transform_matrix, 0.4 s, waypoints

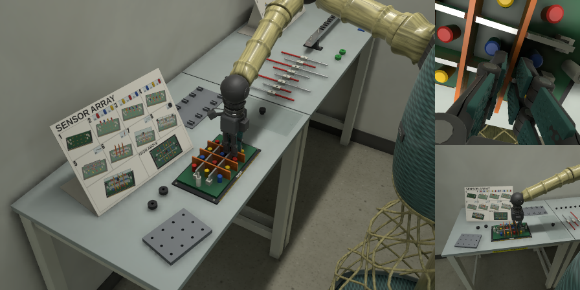R 665 -134 60, 0 1 -100, -38 -92 -1, 13. Camera 549 1049 1058, 11 -76 -64, -99 -15 1
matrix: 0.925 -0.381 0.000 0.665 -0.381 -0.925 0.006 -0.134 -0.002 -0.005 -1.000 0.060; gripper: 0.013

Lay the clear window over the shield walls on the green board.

matrix: 0.925 -0.380 0.002 0.666 -0.380 -0.925 0.006 -0.133 -0.001 -0.006 -1.000 0.069; gripper: 0.012
